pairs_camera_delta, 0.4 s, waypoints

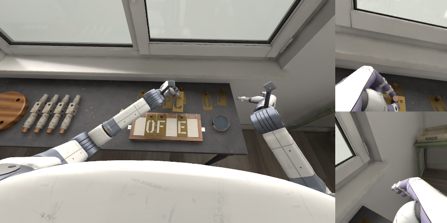R 381 -67 595, -15 -33 93, 98 -17 10, 96, tips 15 -12 123, 21 106 124, 4 106 125, -13 107 122, -28 104 102. L 56 -110 732, 71 18 69, 26 84 -48, 4, tips 14 -32 124, 16 -56 125, 6 -45 63, -10 -42 56, -22 -42 51. Base. Head 4 60. Camera 1439, 0 -50 -87

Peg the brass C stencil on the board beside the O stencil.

R: rotation rx=+0.0 ry=+0.1 rz=+0.0 thumb thumb_x=+0 thumb_y=+0 thumb_z=+0 ring ring_x=+0 ring_y=+0 ring_z=+0 | L: position x=-140 y=+69 z=-39 rotation rx=-1.0 ry=+0.5 rz=+0.8 grip=-4 thumb thumb_x=+2 thumb_y=-13 thumb_z=-4 index index_x=+2 index_y=+12 index_z=-5 middle middle_x=+0 middle_y=+0 middle_z=+0 ring ring_x=+0 ring_y=+0 ring_z=+1 little little_x=+1 little_y=+0 little_z=+0 | base forward=+0 left=+0 turn_left=+0.0
